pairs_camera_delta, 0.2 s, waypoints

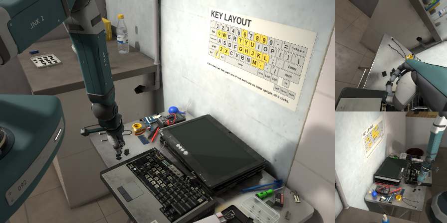R -172 157 1001, 21 94 28, -8 -27 96, 5, tips 18 31 106, 18 60 109, 7 43 68. Base. Camera 695, 0 -86 -51

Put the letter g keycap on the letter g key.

position x=+4 y=+17 z=-30 rotation rx=-7.4 ry=-10.4 rz=-11.0 grip=-3 thumb thumb_x=+0 thumb_y=+0 thumb_z=-1 index index_x=+1 index_y=-3 index_z=-2 middle middle_x=+0 middle_y=+0 middle_z=+0 | base forward=+0 left=+0 turn_left=+0.0
